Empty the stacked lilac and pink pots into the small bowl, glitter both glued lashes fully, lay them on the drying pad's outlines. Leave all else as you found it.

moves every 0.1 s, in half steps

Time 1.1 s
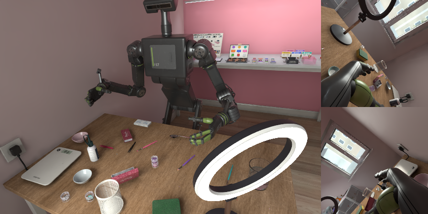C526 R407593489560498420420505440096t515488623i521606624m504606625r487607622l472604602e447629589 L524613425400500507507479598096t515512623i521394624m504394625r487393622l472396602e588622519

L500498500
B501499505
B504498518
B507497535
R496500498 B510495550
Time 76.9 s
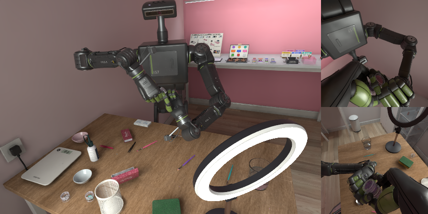C526 R492582440531580551543536417000t517533622i518548622m506546561r490543556l478542551e405543481 L494574438458411481520511403016t512476624i515435625m506457573r490459565l478461559e569612480

L495490502t504488498i501512497m500500497
Lt504489498i501511497m500500497r500500497l501499497
L497492501m500500497r500500497
Lt504492499i502509498m500500497l500500498
Lm500500497r500500497l500500498
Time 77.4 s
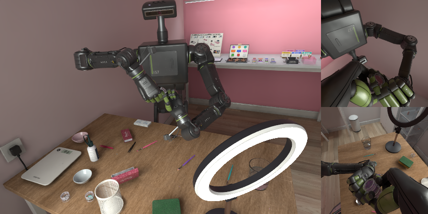C526 R492582440531580551543536417000t518533622i518548622m506546561r490543556l478542551e405543481 L494573438458411482519511403008t512470623i516439625m506456569r490459561l479460555e569612479

Li501509498m500500497l500500498
Lt503492498i501510497m500500497r500499497l500499498
Lm500500497l500499498
Lm500500497r500499498l500499498
Lt504489498i502513496m500499498r499499499
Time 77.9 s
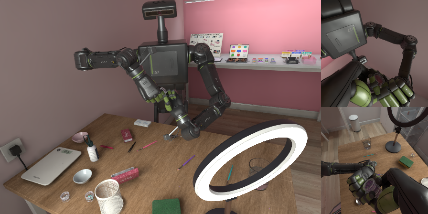C526 R492582440531580551543536417000t518533622i518548622m506546561r490543556l478542551e405543481 L494573438458411482519511403006t512469623i516439625m506456564r490459557l478459552e569612479

Lt505477492i504525489m500499500
Lt508464483i508537479
Lt508463482i507537478
Lt507466483m500500499r500499499
Lt506466483
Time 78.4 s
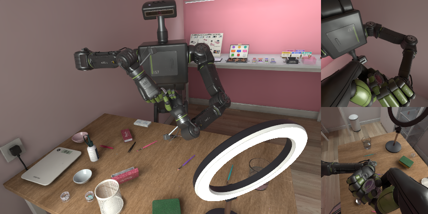C526 R492583440531580551543537417000t517533622i517548622m506546561r490543556l478542551e405543480 L494573438458411482519511402000t514465622i517445623m507455563r490458556l478459551e569612479

hold
Lt507465482i507534480
hold
hold
hold
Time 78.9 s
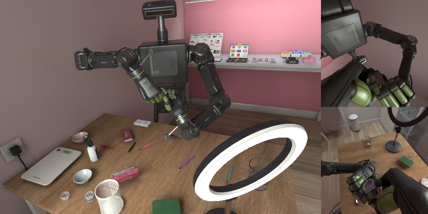C526 R492583440531580551543537417000t518533622i517548622m506546561r490543556l478542551e405543480 L494573438458411482519511403000t514465622i517445623m507455562r490457556l478459551e569612479

Lt506466483i507532481
Lt505473489i505526487m500500499r500499499l500499499
Lt503481493i503519492
Lt503488497i502512496
Lt503492499i501509498
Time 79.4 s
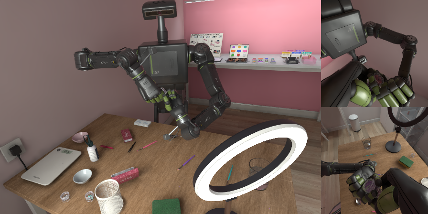C526 R492583440531580551543537417000t518533622i517548622m506546561r490543556l478542551e405543480 L494573438458411481519511403002t513466623i517444624m507454561r490457555l478458550e569612479

L497500501t503495500i500506499m500500501
Lt503496500i500505499
L497500503t503497500i500505499m500501502r500501501l501501501
Lt503498500i500505499m500501503r500501502l501501502
Lt503498500i500504499m500501504r500501503l501501503
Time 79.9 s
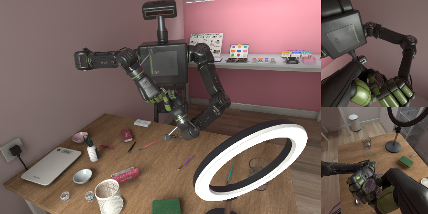C526 R492583440531580551543537417000t518533622i517548622m506546561r490543556l478542551e405543481 L494573438458411481519511403005t512468624i516441626m507456564r490458557l478459552e568612479

Lt504500500i501503499m500501504r500501504l501501503
Lm500501504r500501504l500501503
Lm500500504r500501503l500501503
Li500503499m500500504r500501502
L497498501
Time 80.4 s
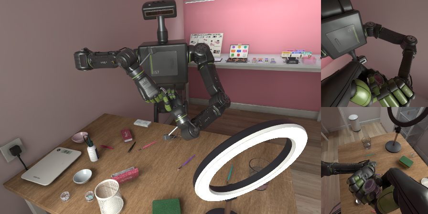C526 R492582440531580551543537417000t518533622i517548622m506546561r490543556l478542551e405543481 L494573439458411482519511403005t512469624i516440626m507457567r490459562l478460556e568612479

hold
hold
hold
Lt504488497i502514495r500500501l501500501
Lt506472489i505529486m500499502r500500499l501500500
Lt509460479i509541475m500499500r500499498l500499498
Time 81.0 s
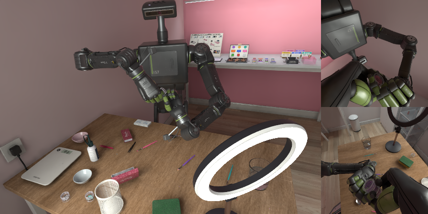C526 R492582440531580551543537417000t518533622i517548622m506546561r490543556l478542551e405543481 L494573438458411482519511403002t512467623i516442625m507457567r490459562l479460557e568612479

Li508539476m500499498r500500497l500500498
Li507536477m500500499r500500497l500500498
Lt507463480i507535478m500500499r500499497l500499498
Lr500499497
Ll500499498
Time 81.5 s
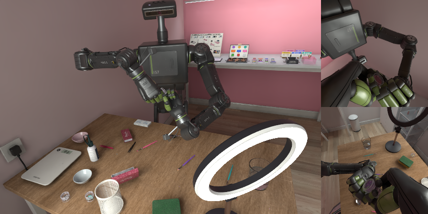C526 R492583440531580551542536417000t518533622i517548622m506546561r490543556l478542551e405543481 L493573438458411481519511403001t513465623i517446623m507453564r490458558l478459553e568612479

hold
Lt507463481i507534479m500502499r499499499l500500498
Lt506470486i505528485m500501499r499499499
Lt505477492i504521491r500499498l500499498
L499500502506494500500t504485495i502514495m500501499r500499498
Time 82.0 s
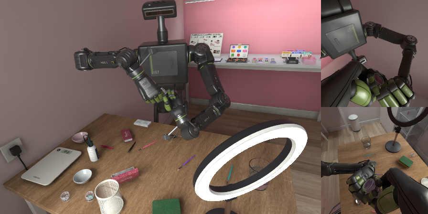C526 R492583440531580551542536417000t518533622i517548622m506546561r490543556l478542551e405543481 L493573438458411481519511403001t513466623i517445624m507453563r490457556l478458551e568612479

L499500502514486502500t503490498i501509498r500499499
L501500503516482502500t503492498i501508498l501500500
L501500503518482503500t503494499i501507498r500500501
L500500500513486501500t503495499i501506498m500501501l501501501
L498500499506494500500i501505499m500501502r500501502l500501502
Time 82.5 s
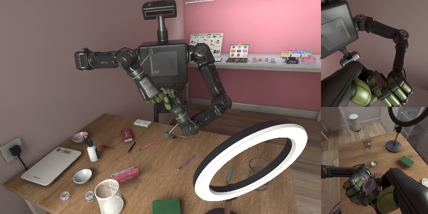C526 R492583440531580552543537418000t518533622i517548622m506546561r490543556l478542551e405543480 L494573438463414465531524408004t513468624i516443625m507454562r490457555l478458550e573617486

Lt502498500i500502500m500501503r500501502l500501502
Lm500501504r500501504l501501503
L500500500t502498500m500501505r500501504l501501503
Ll501501503
hold
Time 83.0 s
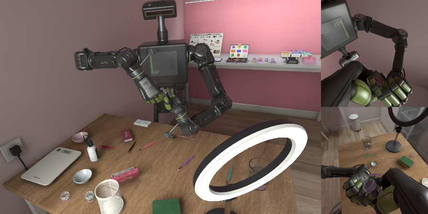C526 R492583440531580552543537418000t518533622i518548622m506546561r490543556l478542551e405543480 L494573438463415463533525409004t513468624i516441626m507457566r490459560l479460554e573617487

Lt502489497i502513495m499500504r500501501l500500502
Lt504475491i505527488m499500503l500500501
Lt506462481i508538477m500499501r500500498l500500499
Lt507460478i509539475m500499499l500499498
Lt507460478m500499499r500500497
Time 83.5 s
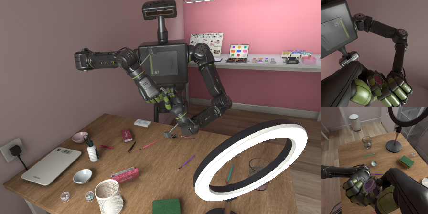C526 R492583440531580552543537418000t518533622i518548622m506546561r490543556l478542551e405543480 L494573438463415463532525409000t514466624i517446624m506456564r490459560l478460555e573617487

Li508536477r500499497l501499498
Lm500501500l500499498
Lm500501500
hold
Lr499499499l500500499
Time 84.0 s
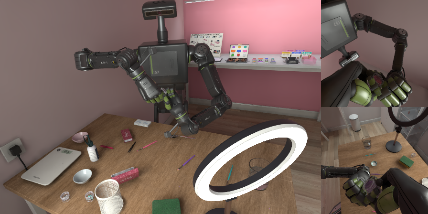C526 R492583440531580552543537418000t518533622i518548622m506546561r490543556l478542551e405543480 L494573438463415463533525409000t514465623i517447623m506454562r490458557l478458552e573617487

hold
R502496505494502500500e496490505 L500500500504496502500
R502496505487510499500 L500500500510488502500
R502494505486514498500 L500500500514484502500
R502494505483516500500 L500500500517482500500
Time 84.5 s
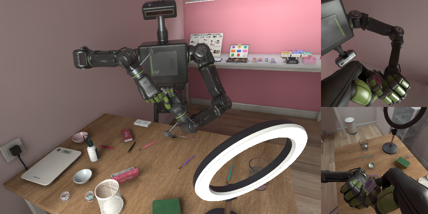C526 R492583440534583545538532413000t518533622i518548622m506547561r490543556l478542551e403541482 L494573438467417456538531413000t516465623i517447623m506454561r490457556l478458551e574620490

R501496503481516499500 L500502500517482500500
R504496502479516498500 L501502498517482500500
R502496501479518498500 L499502497519482501500
R501496503479518498500 L499500497519480501500
R503496503483514500500 L501500498516484502500
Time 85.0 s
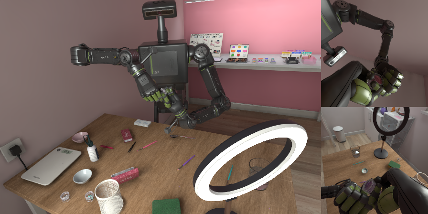C526 R492583439540587527525518405001t514533622i517550623m506547562r490543556l478542551e399538486 L494573437474424440550542424000t517465623i517448623m506455560r490457556l478458551e576625498

L501498498510490502500
R503498503494506500500t507539481i508465477
hold
hold
R503498503 L499500497
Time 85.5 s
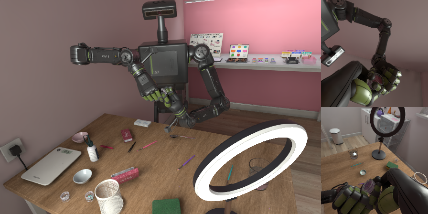C526 R492583439541588525523516404001t514533622i517551624m506546561r490543556l478542551e399537486 L494573437475425438551544426000t517466623i517448622m506454560r490457556l478458551e576625499

Li507533479
hold
hold
hold
hold
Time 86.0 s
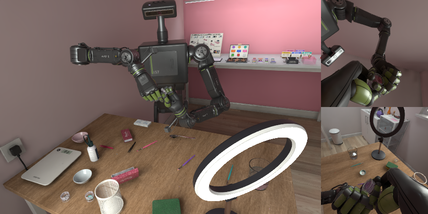C526 R492583439541588524523516404001t514533622i517551624m506546561r490543556l478542551e399537486 L494573437476426438551545427000t518466623i517449622m506454561r490457556l478458551e576625500

hold
hold
L499500497502498501500t502467484i506528485m500501502r500499499l500500499
L499500497494504500500t501474489i504521490m500501501
L499500497487512499500t500481494i503514495
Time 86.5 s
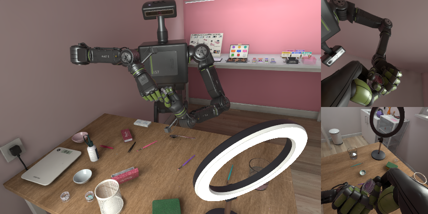C526 R492583439541588524522515404001t514533622i517551624m506546560r490543556l478542551e398537486 L494573437474424440550542424000t518466624i517448623m506454561r490457556l478458551e576625498

L499500497483518500500t499488497i502508498e497474460
L499502497481520499500t498491498i499506499
L499504497479518498500t497499500i495499501m500501501
L498502499477520497500t498500500i498500500m500502505r500501503l501501503
L500502500477520497500m500502507r500502505l501502504
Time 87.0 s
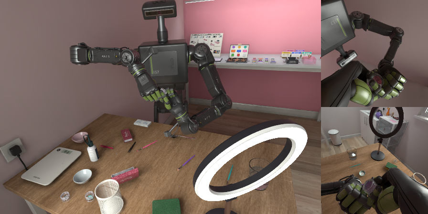C526 R493583439542588522521514403000t515533622i517550623m506546560r490543556l478542551e398537486 L494573438463415461533527410004t515468624i516442626m506455562r490457556l478458551e574618487

L500500500479520498500m500501508r500502506l501502505
L500500500487512499500
L499500502494504500500m500500506r500501503l501500503
L499500502
hold
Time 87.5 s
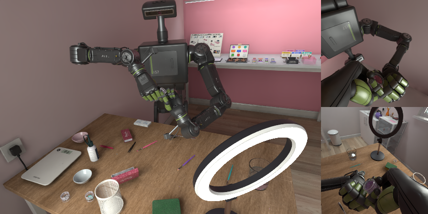C526 R492583439542588522521514403000t516533622i517549623m506546560r490543556l478542551e398537487 L494573438460412474525517405004t515468624i516440626m507457567r490459562l479460557e571614483

hold
Lt501490497i502516495
Lt503476491i505530487m500499502r500500499l500500499
Lt505463481i509542475m500499500r500500497l500500498
Lt506460478i510543472m500499499
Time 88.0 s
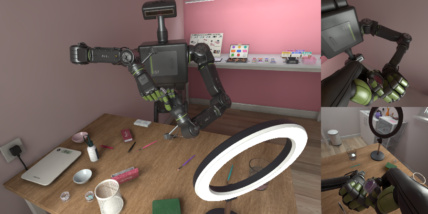C526 R492583439542588522521514403000t516533622i517549623m506546560r490543556l478542551e398537487 L494573438460412474525517405001t515466624i516442626m507457567r490459563l479460557e571614482

Li508539474m500499499r500500497l501499498
Li508537476m500499499r500499497l501499498
Ll501499498
Lm500501500r500499497l500500498
hold
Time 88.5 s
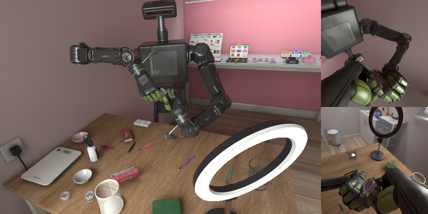C526 R493583439542588522521514403000t516533622i517549623m506546560r490543556l478542551e398537487 L494573438460412474525517405000t516465623i517446624m507453563r490459558l479459553e571614482

Lr500499498l500499498
L500500500500498500500
R503494503496502500500 L500500500504496502500
R503496503491506501500 L502502501506492500500
R502496505489510500500 L501502503508490501500
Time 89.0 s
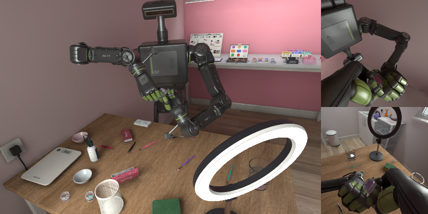C526 R492583439542589520520512403000t516533622i517549623m506546560r490543556l478542551e398537487 L494573438460413471526519405000t516465623i517447623m507454562r490458556l478458551e572615484

R501494503489508500500e500488504 L500500500508490501500
R501494503494504500500 L500500500
hold
hold
hold
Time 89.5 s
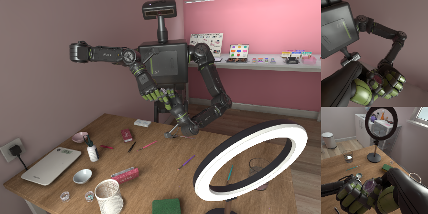C526 R493583438543589514516508402000t516533622i517549623m506546561r490543556l478542551e398535488 L494573438462414466531523408000t517465623i517447623m507454562r490458556l478458551e573616486

R501494503494506500500 L500500500506494502500
R501494503489510500500 L500500500508490501500
R501494503487510499500 L500500500510488502500
R501494503487510499500 L500500500510490502500
L500500500508492501500
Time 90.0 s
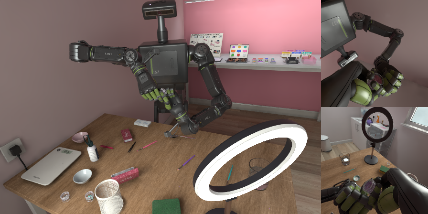C526 R492583438544590506510502401001t514533623i517550623m506547561r490543556l478542551e398535488 L494573438464416460535528411000t517465623i517447623m507454561r490458556l478458551e574618488

hold
hold
hold
hold
hold
